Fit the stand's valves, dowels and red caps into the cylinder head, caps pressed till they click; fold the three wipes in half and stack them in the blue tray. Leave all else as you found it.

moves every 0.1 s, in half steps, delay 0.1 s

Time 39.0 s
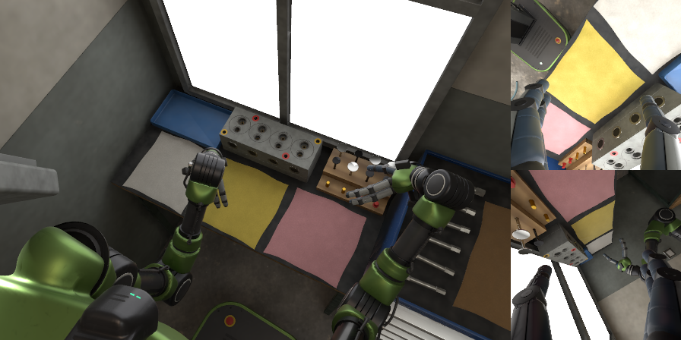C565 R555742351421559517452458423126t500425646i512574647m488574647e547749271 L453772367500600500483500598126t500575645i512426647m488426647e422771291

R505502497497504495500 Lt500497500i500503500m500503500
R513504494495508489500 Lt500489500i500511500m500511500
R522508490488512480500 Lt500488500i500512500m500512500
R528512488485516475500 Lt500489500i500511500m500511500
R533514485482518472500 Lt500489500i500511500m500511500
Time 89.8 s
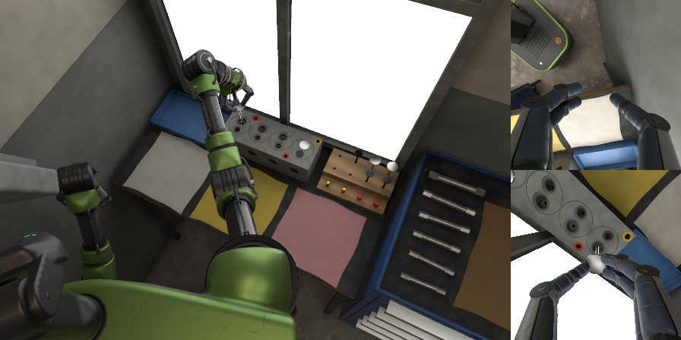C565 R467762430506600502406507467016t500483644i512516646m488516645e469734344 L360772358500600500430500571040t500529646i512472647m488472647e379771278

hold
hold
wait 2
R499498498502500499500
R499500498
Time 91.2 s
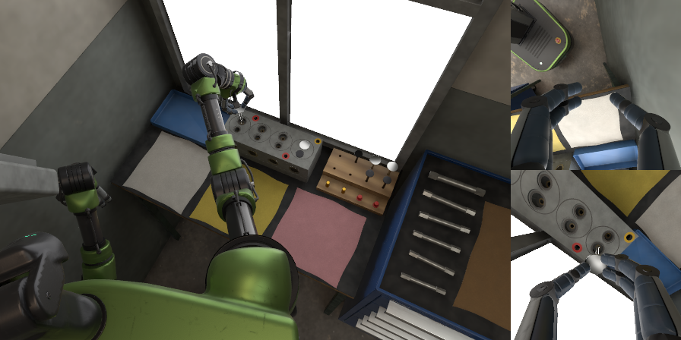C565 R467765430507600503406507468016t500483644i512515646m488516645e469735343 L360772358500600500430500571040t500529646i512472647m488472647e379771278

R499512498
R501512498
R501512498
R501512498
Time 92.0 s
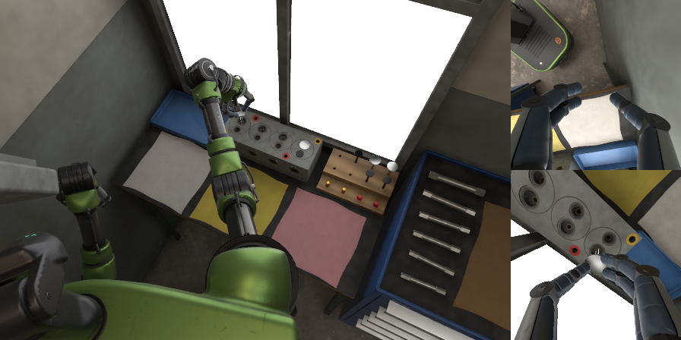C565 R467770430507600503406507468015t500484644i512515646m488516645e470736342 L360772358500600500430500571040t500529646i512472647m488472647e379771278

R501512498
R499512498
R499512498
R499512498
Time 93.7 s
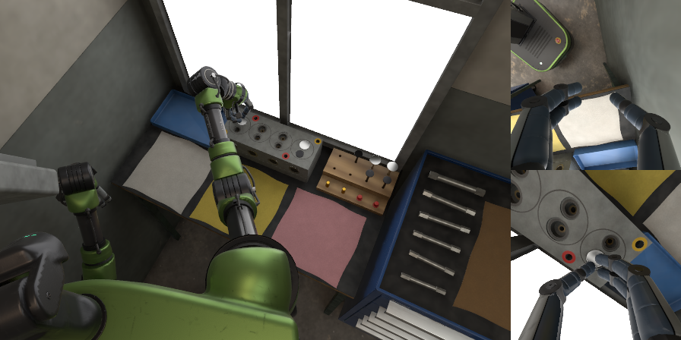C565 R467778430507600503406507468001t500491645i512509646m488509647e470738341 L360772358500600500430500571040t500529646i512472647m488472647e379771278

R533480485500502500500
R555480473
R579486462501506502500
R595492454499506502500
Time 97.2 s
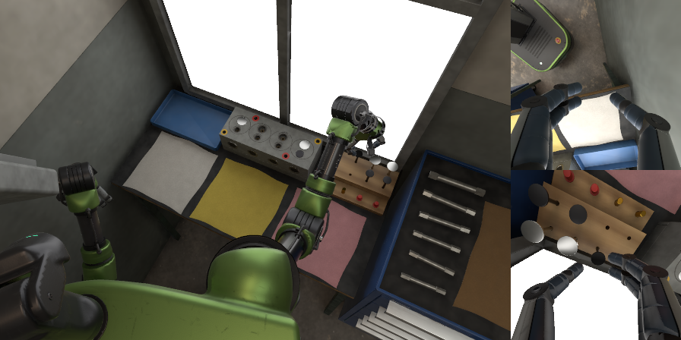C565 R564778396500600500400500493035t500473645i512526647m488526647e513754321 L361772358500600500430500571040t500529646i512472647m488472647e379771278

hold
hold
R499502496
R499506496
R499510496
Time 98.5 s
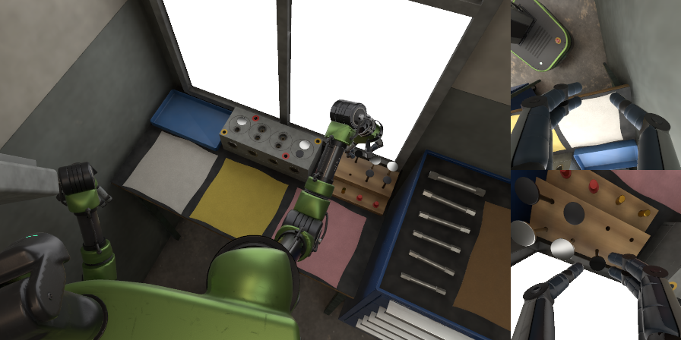C565 R564783396500600500400500493035t500473645i512526647m488526647e513755320 L361772358500600500430500571040t500529646i512472647m488472647e379771278

R499512496
R499510498
hold
hold
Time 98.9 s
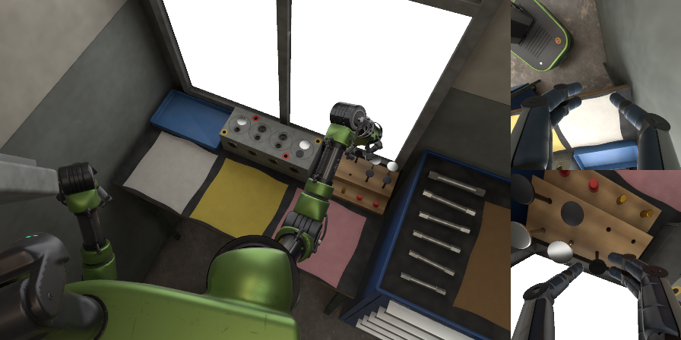C565 R564785396500600500400500493035t500473645i512526647m488526647e512756319 L361772358500600500430500571040t500529646i512472647m488472647e379771278

hold
Rt500501500i500499500m500499500
Rt500505500i500495500m500494500
hold
Rt500505500i500495500m500494500
Rt500505500i500495500m500494500
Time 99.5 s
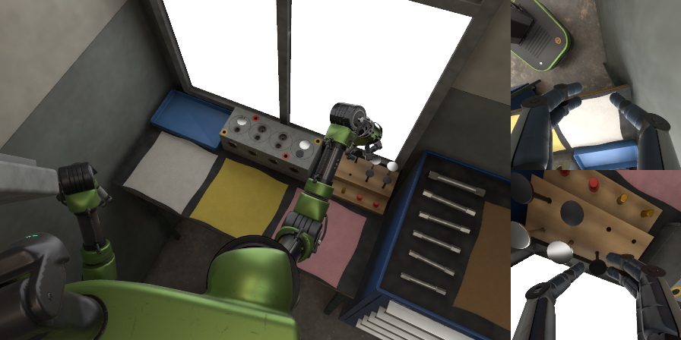C565 R564785396500600500400500493027t500478645i512522647m488521647e512756319 L361772358500600500430500571040t500529646i512472647m488472647e379771278

Rt500505500i500495500m500494500
Rt500505500i500495500m500494500
Rt500499500i500495500m500500499
Ri500498500m500500499
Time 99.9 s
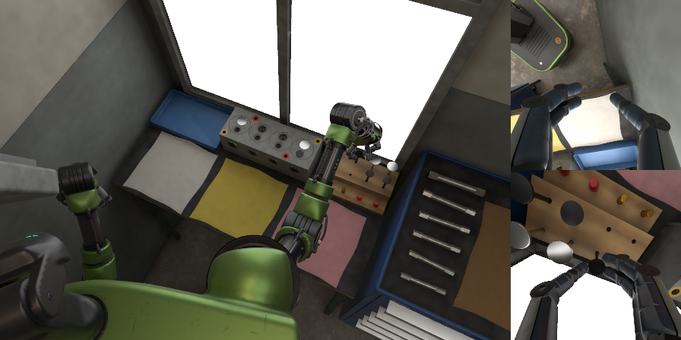C565 R564785396500600500400500493019t500481646i512517647m488517648e512756319 L361772358500600500430500571040t500529646i512472647m488472647e379771278

Rt500506498i500497499m500494498
Rt500512496i500496498m500491498
hold
Ri500495498
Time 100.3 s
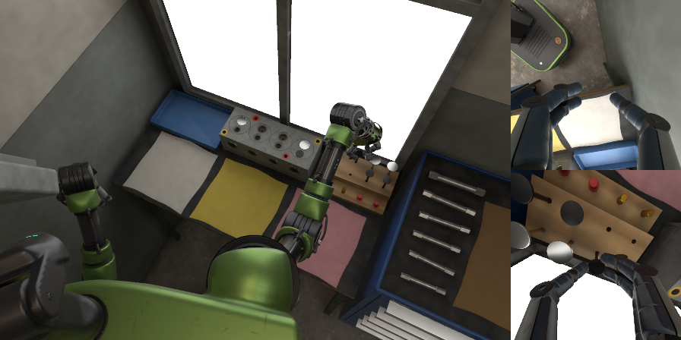C565 R564785396500600500400500493018t500482645i512516647m488517647e512756319 L361772358500600500430500571040t500529646i512472647m488472647e379771278

Rt500508497m500490497
Ri500494498
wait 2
R499492498
R499482498
R499472498
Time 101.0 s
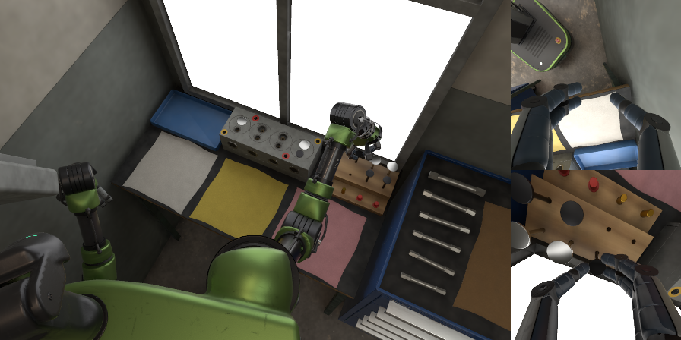C565 R564784396500600500400500493017t500482645i512516646m488517647e512755320 L361772358500600500430500571040t500529646i512472647m488472647e379771278

R498464499
R498458499
R498454499t500509497i500493497
R499446498t500510496i500492497m500489496
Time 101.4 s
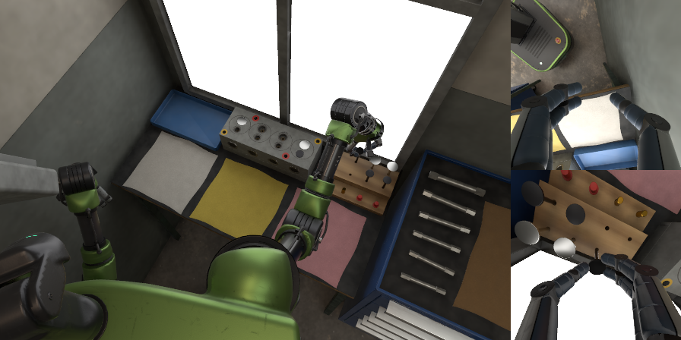C565 R564778396500600501400500493017t500482645i512516646m488517647e513754321 L361772358500600500430500571040t500529646i512472647m488472647e379771278

R499440496t500512496m500488496
R499428498t500508498i500495499m500491497
R497422497i500495498
R487422497
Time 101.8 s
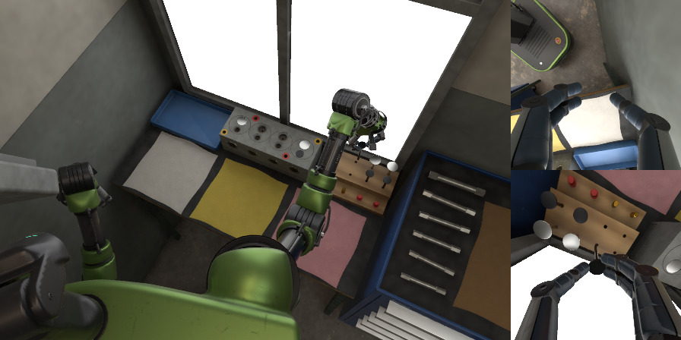C565 R564767396500600501400500493017t500482645i512516646m488517647e515751325 L361772358500600500430500571040t500529646i512472647m488472647e379771278

R470434498t500508497
R442452501498496501500
R416472502498494501500
R395486503498492501500
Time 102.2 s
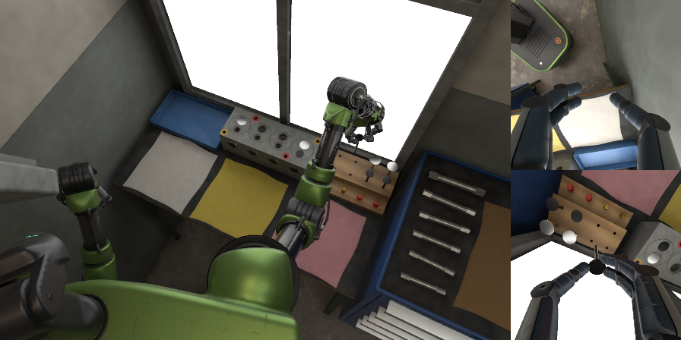C565 R556758396500600500400500491017t500482645i512516646m488517647e512750328 L361772358500600500430500571040t500529646i512472647m488472647e379771278

R385494502500492500500
R382498501500490500500
R380498501500490500500
R382498501500492500500
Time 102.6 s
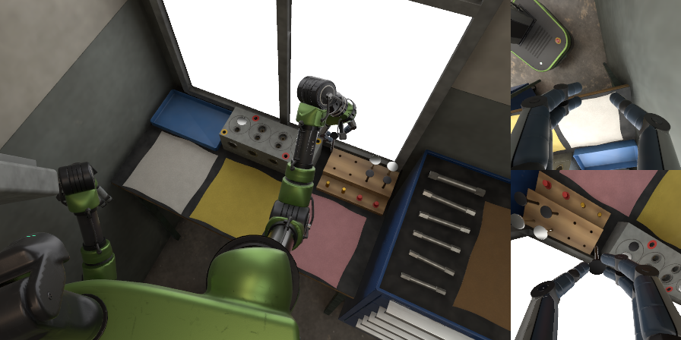C565 R536757397500600500401500486017t500482645i512516646m488517647e503753327 L361772358500600500430500571040t500529646i512472647m488472647e379771278

R381498503500492500500
R384498508498492501500
R384498515498490501500
R387500526498492501500
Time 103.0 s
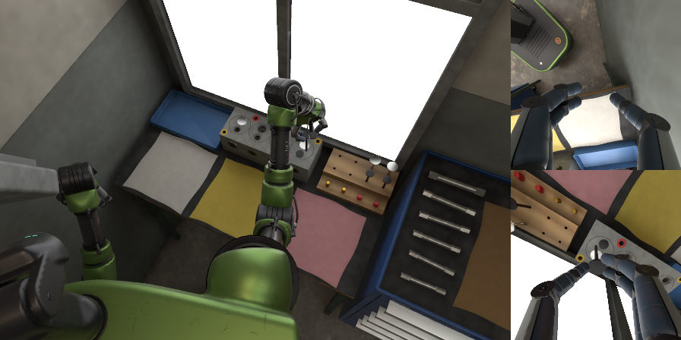C565 R516757399501600500402501481017t500482645i512516646m488517647e494753327 L361772358500600500430500571040t500529646i512472647m488472647e379771278

R390500536501492502500
R391500542501492502500
R392498546501492502500
R393498548500492500500
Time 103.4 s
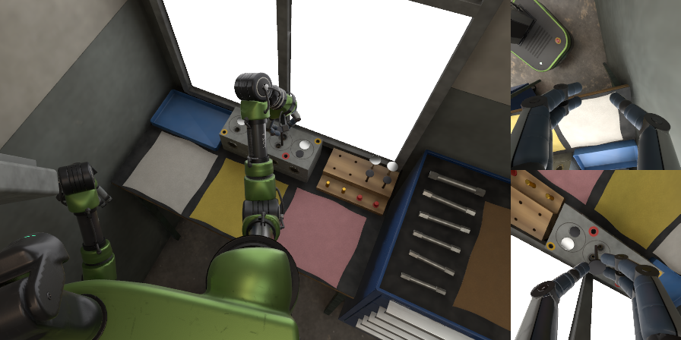C565 R497758406500600499403500476017t500482645i512516646m488517647e485750331 L360772358500600500430500571040t500529646i512472647m488472647e379771278

R393498548500492500500i500494498m500490496
R393498548502492499500
R395500547502492501500t500510497m500489496
R402500543502492501500t500511496i500493498m500489496
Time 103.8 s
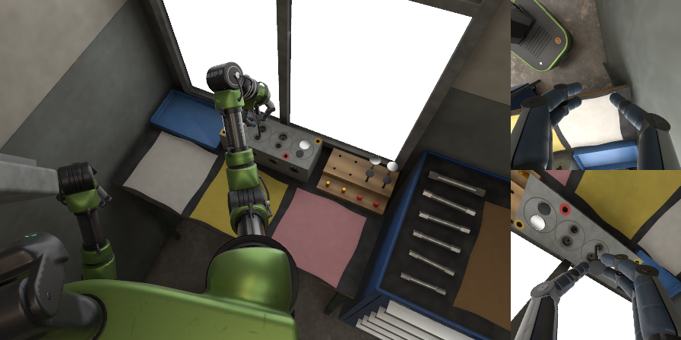C565 R479758415501600499404501472017t500482645i512515646m488517647e476744337 L360772358500600500430500571040t500529646i512472647m488472647e379771278

R415498537501492502500t500512496i500492498m500488496
R434498530i500492497
R452498521501496502500
R472498512t500510497i500494498m500489497
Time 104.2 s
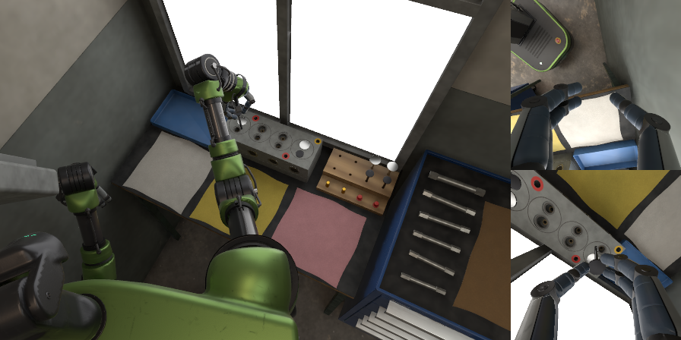C565 R465758422500600499405500468017t500482645i512515646m488517647e470738341 L360772358500600500430500571040t500529646i512472647m488472647e379771278

Rt500508498i500495499m500491497
hold
Rt500508497i500495498
hold
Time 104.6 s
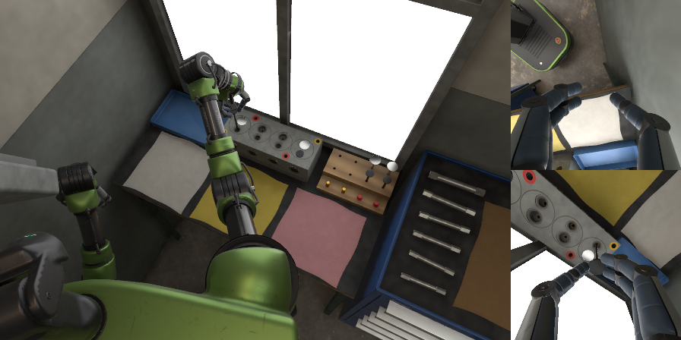C565 R464758422500600499405500468017t500482646i512515647m488517647e469737341 L360772358500600500430500571040t500529646i512472647m488472647e379771278

hold
hold
R503500497
hold
hold
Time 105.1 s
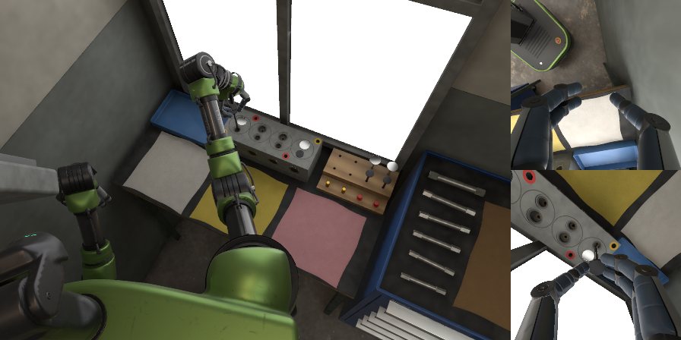C565 R464758422500600500405500468017t500482645i512515646m488517647e470737341 L360772358500600500430500571040t500529646i512472647m488472647e379771278

hold
R501500498502500499500
R501502496502498501500
R501506496505498503500
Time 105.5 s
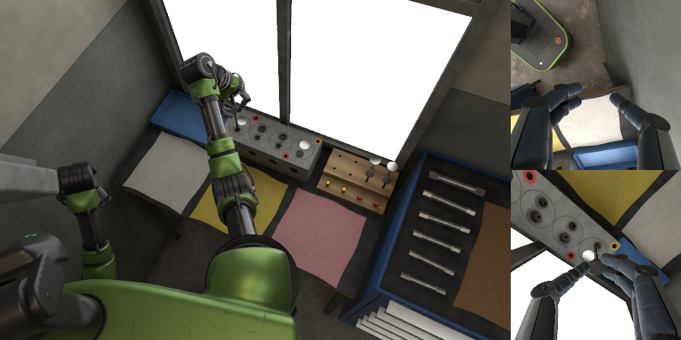C565 R464758422500600500406500467017t500482645i512515646m488517647e470738341 L360772358500600500430500571040t500529646i512472647m488472647e379771278

R500508494505496503500
R500508494507496502500
R501508496507496502500
R501512496505496503500
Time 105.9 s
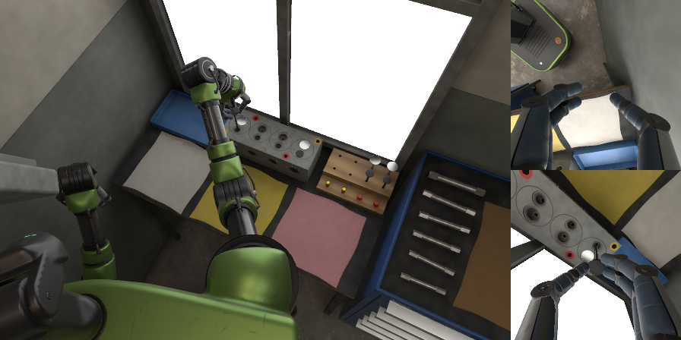C565 R464760422498600504406500465017t500482645i512515646m488517647e470741338 L360772358500600500430500571040t500529646i512472647m488472647e379771278

R501514496503498503500
R501514498
R501514498
R501512498
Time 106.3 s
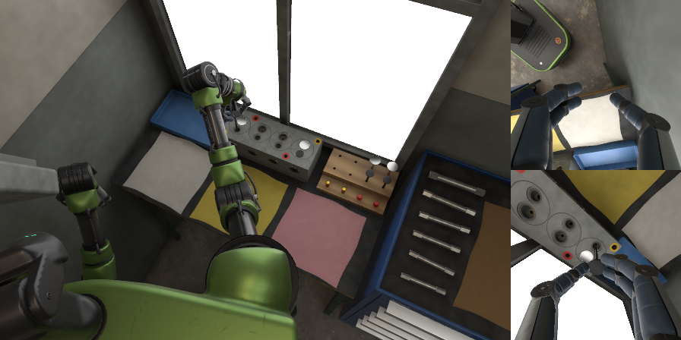C565 R464763422497600505407499464017t500482645i512515646m488517647e471742337 L360772358500600500430500571040t500529646i512472647m488472647e379771278

R501508498
hold
R499500498
hold
hold
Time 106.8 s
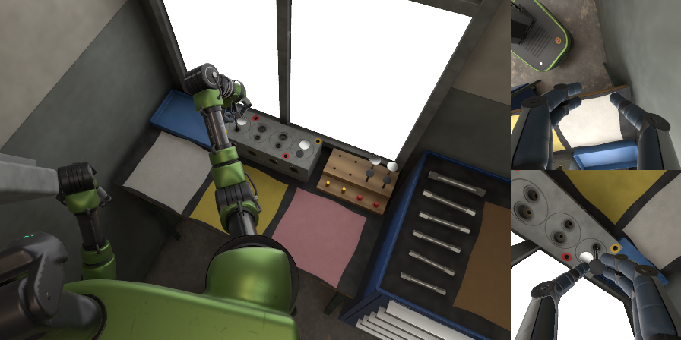C565 R464764422497600505407499464017t500482645i512515646m488517647e471743336 L360772358500600500430500571040t500529646i512472647m488472647e379771278

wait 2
R501500498
R501502498
R501506498
R501508498
R501508498
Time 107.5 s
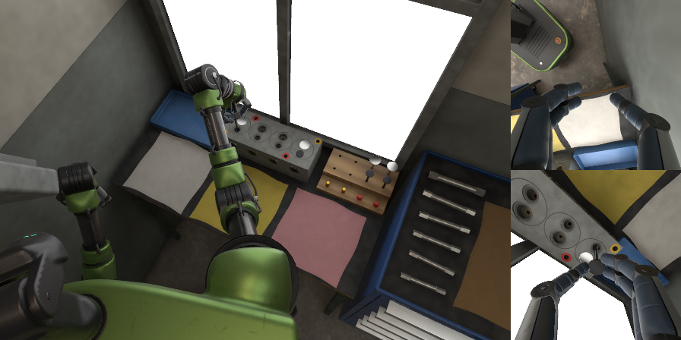C565 R464765422497600505407499464017t500482645i512515646m488517647e471743336 L360772358500600500430500571040t500529646i512472647m488472647e379771278

R499508498
R499510498
R499512498
R501512498
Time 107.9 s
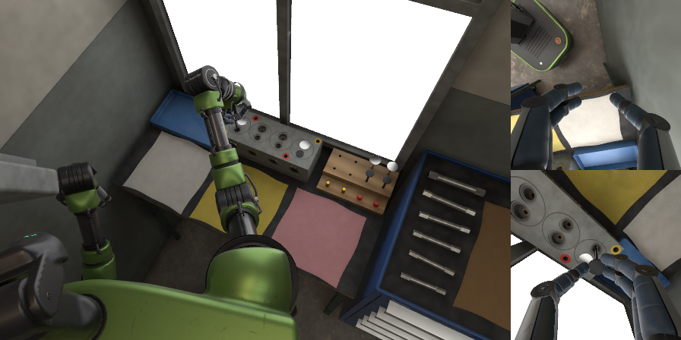C565 R464767422497600505407499464017t500482645i512515646m488517647e471744336 L360772358500600500430500571040t500529646i512472647m488472647e379771278

R501512498
R501512498
R501514498
R501514498
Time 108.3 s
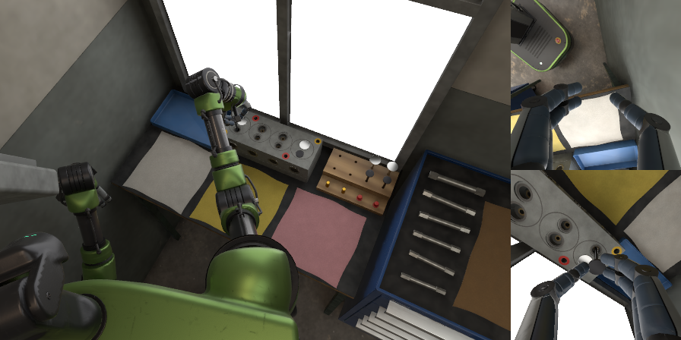C565 R464769422497600505407499464017t500482645i512515646m488517647e471744335 L360772358500600500430500571040t500529646i512472647m488472647e379771278

R501514498
R501512498
R501512498
R501512498
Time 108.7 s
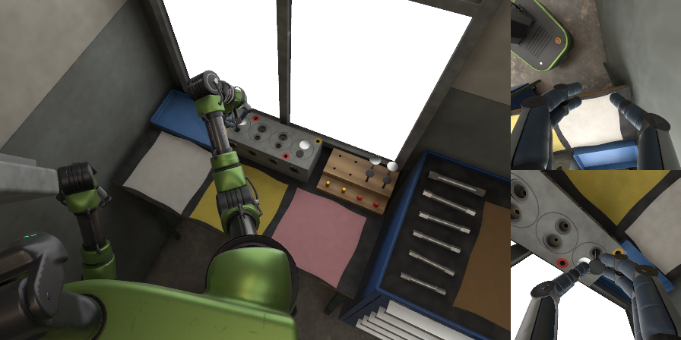C565 R464772422497600505407499464017t500482645i512515646m488517647e472745334 L360772358500600500430500571040t500529646i512472647m488472647e379771278

R501512498
R499512498
R499512498
R499512498
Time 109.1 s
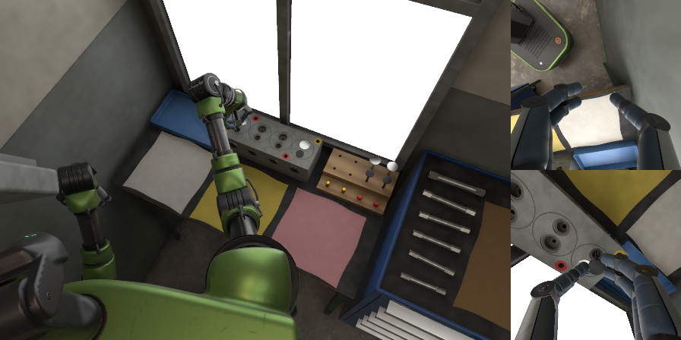C565 R464774422497600505407499464017t500482645i512515646m488517647e472746334 L360772358500600500430500571040t500529646i512472647m488472647e379771278

R501512498
R501512498
R501512498
R501512498
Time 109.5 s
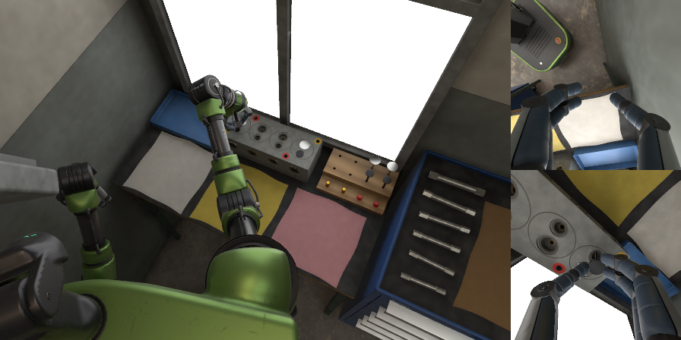C565 R464777422497600505407499464017t500482645i512515646m488517647e472746333 L360772358500600500430500571040t500529646i512472647m488472647e379771278

R501514498
R501514498
R501512498
R501512498
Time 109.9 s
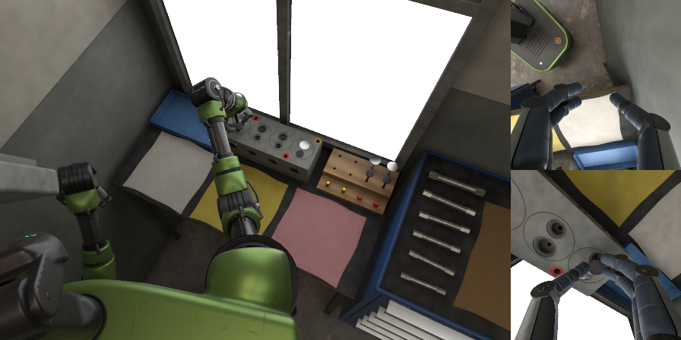C565 R464779422497600505407499464017t500482645i512515646m488517647e472747332 L360772358500600500430500571040t500529646i512472647m488472647e379771278

R501512498
hold
hold
hold
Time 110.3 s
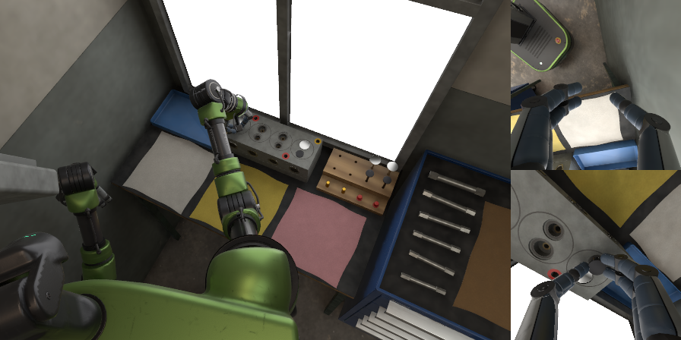C565 R464781422497600505407499464017t500482645i512515646m488517647e472747332 L360772358500600500430500571040t500529646i512472647m488472647e379771278

hold
Rt500504499i500498499m500495498
Rt500499500i500499500m500499500
Rt500498500i500501500m500501500
Rt500497500i500503500m500503500
Rt500497500i500504500m500504500
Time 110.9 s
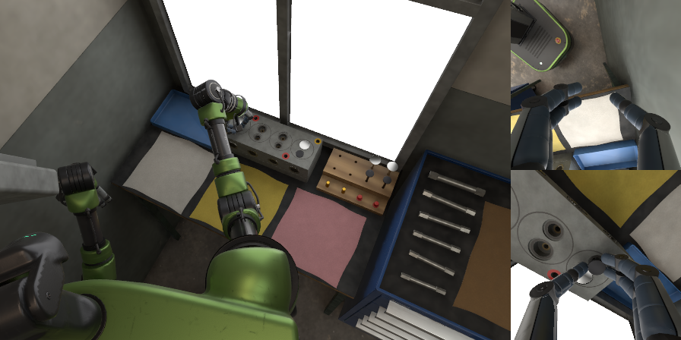C565 R464781422497600505407499464021t500480645i512517646m488519648e472747332 L360772358500600500430500571040t500529646i512472647m488472647e379771278

Rt500493500i500508500m500509499
Rt500495500m500506499
Ri500505500
hold
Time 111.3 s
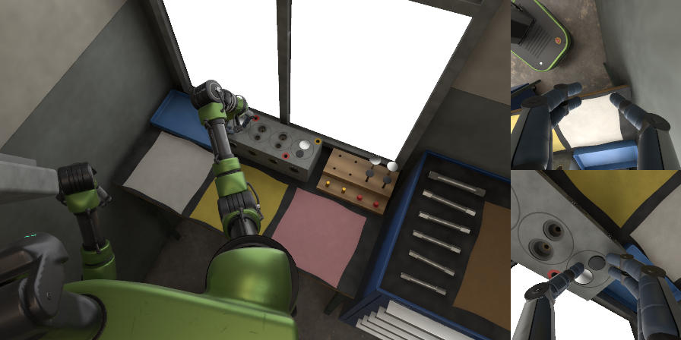C565 R464781422497600505407499464034t500474646i512524646m488526647e472747332 L360772358500600500430500571040t500529646i512472647m488472647e379771278

hold
Ri500501500
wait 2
R503490497
R509480495
R522470490
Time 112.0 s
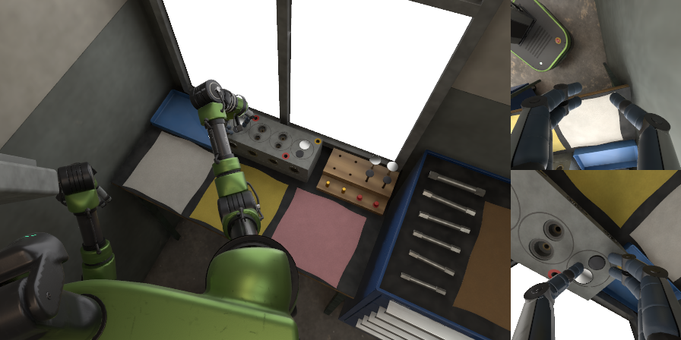C565 R464780421497600505407499464035t500474646i512525647m488526647e472747332 L360772358500600500430500571040t500529646i512472647m488472647e379771278

R535466484
R556470477
R575480470
R593490462498500499500
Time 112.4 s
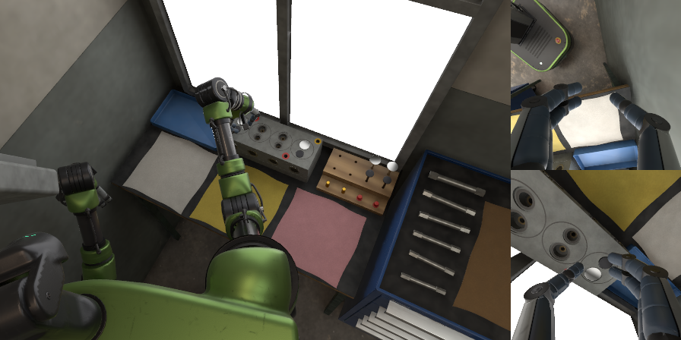C565 R473775418497600505407499464035t500474646i512525647m488526647e476750330 L360772358500600500430500571040t500529646i512472647m488472647e379771278

R603496458
R606498457
R608500456498502499500
R608498456
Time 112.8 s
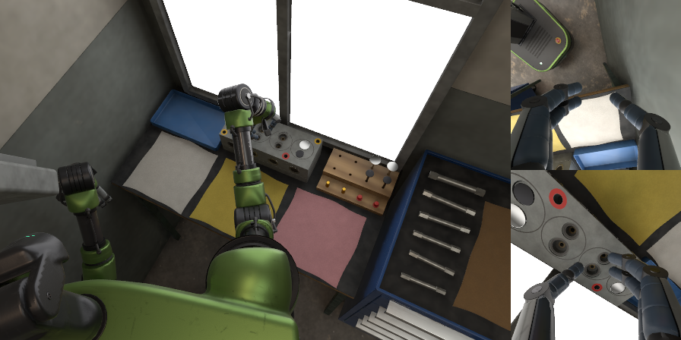C565 R490775411497600504407499464035t500474646i512525647m488526647e484755324 L360772358500600500430500571040t500529646i512472647m488472647e379771278

R608498456
R606498457
R606498457499500498500
R606498457
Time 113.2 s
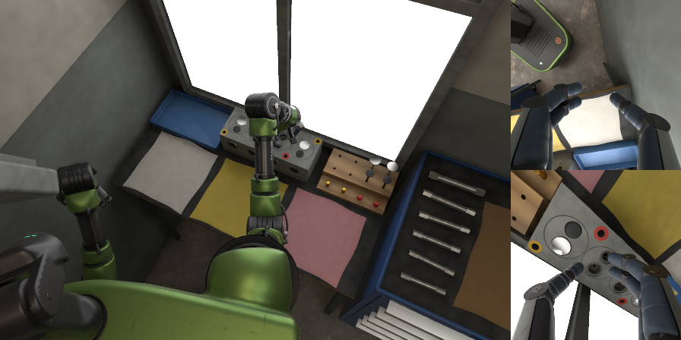C565 R509775404498600503406499465035t500474646i512525647m488526647e491759319 L360772358500600500430500571040t500529646i512472647m488472647e379771278

R606500457497502497500
R606500457
R608500456
R608498454
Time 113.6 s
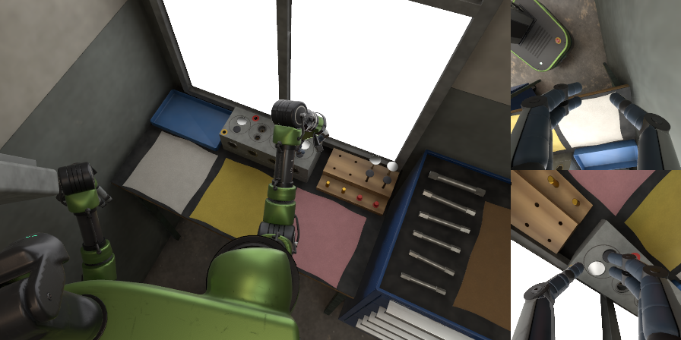C565 R527775396499600502406499466035t500474646i512525647m488526647e498761315 L361772358500600500430500571040t500529646i512472647m488472647e379771278

R608498454
R606498457498502499500
R606498457
R606498457
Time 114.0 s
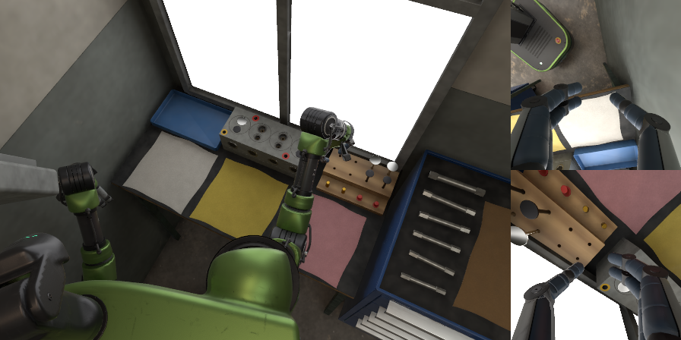C565 R546775389499600501406499467035t500474646i512525647m488526647e505762312 L361772358500600500430500571040t500529646i512472647m488472647e379771278

R605498457499500498500
R599500459
R592504463499500498500
R572508468
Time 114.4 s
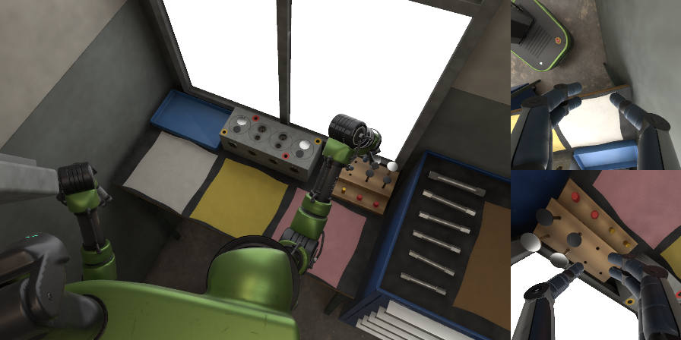C565 R564775382499600501406499467035t500474646i512525647m488526647e511761309 L361772358500600500430500571040t500529646i512472647m488472647e379771278

R552512478
R531512485
R516510491499500498500
hold
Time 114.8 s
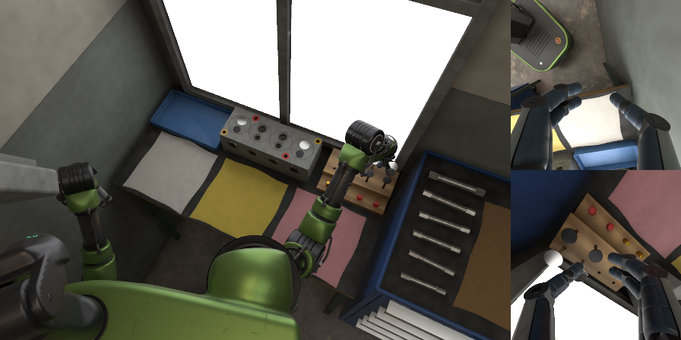C565 R571777379499600500406499467035t500474646i512525647m488526647e514761308 L361772358500600500430500571040t500529646i512472647m488472647e379771278

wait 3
R499498498
hold
R498498499
hold
hold
R497500497
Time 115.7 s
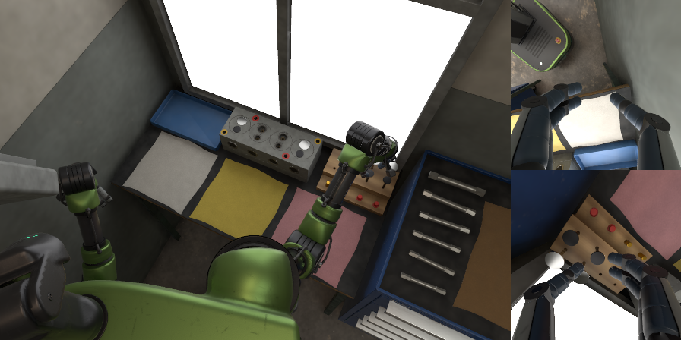C565 R571778379500600500406500467035t500474646i512525647m488526647e514761308 L361772358500600500430500571040t500529646i512472647m488472647e379771278

R499504496
R499508496
R499512498
R498512499500502500500
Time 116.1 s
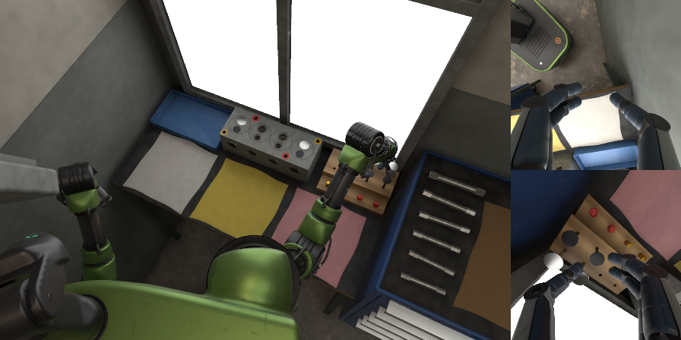C565 R571779378500600500406500467035t500474646i512525647m488526647e513762307 L361772358500600500430500571040t500529646i512472647m488472647e379771278

R498512499
R498512499
R499512496
R499512496
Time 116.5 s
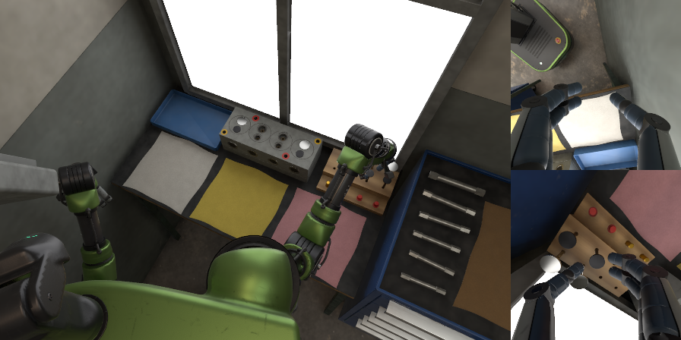C565 R571782379500600500405500468035t500474646i512525647m488526647e513762306 L361772358500600500430500571040t500529646i512472647m488472647e379771278

R499512498
R499512498
R499512498
R499510498
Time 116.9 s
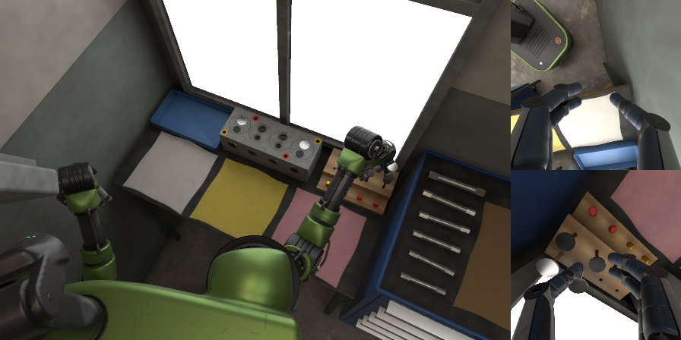C565 R571784378500600500405500468035t500474646i512525647m488526647e512763306 L361772358500600500430500571040t500529646i512472647m488472647e379771278

hold
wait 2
R497498497t500502500i500499500m500498500
Rt500505500i500495500m500495500
Rt500505500
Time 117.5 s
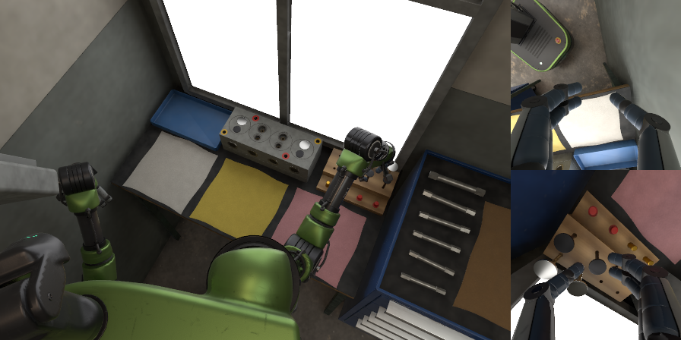C565 R571785378500600500405500468033t500475646i512525646m488525647e512763305 L361772358500600500430500571040t500529646i512472647m488472647e379771278

Rt500505500i500495500m500495500
Rt500505500i500495500m500495500
Rt500505500i500495500m500495500
Rt500505500i500495500m500495500
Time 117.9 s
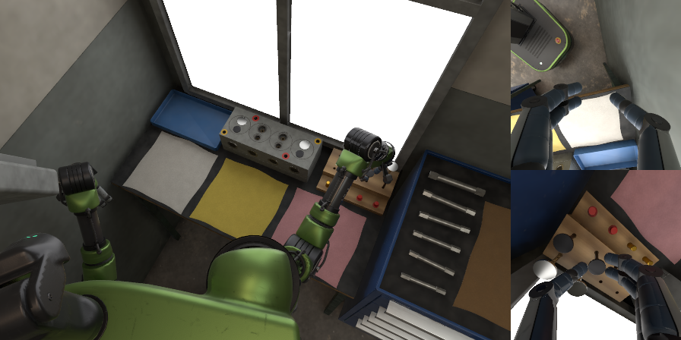C565 R571785378500600500405500468021t500481646i512519647m488519647e512763305 L361772358500600500430500571040t500529646i512472647m488472647e379771278

Rt500500499i500495500m500500499
Rt500504498i500498499m500497499
Rt500509497i500495498m500494498
Rt500511496i500494497m500492497
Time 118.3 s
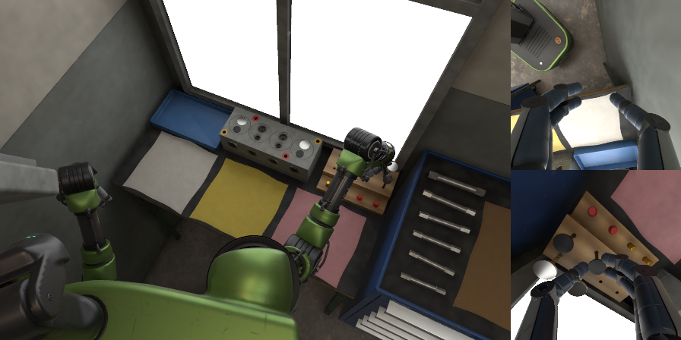C565 R571785378500600500405500468019t500482645i512517647m488519647e512763305 L361772358500600500430500571040t500529646i512472647m488472647e379771278

R499498498t500509497i500495498m500493498
hold
Rt500507498i500494498
Rm500492498
hold
Rt500508497
R499492498t500509497
R499486498m500492497
